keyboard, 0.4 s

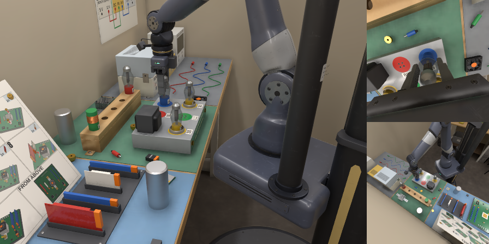R -74 404 991, -1 100 0, 23 0 97, 42. Base. Camera 517, -1 48 88, 100 2 0

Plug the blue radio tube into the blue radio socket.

> z14
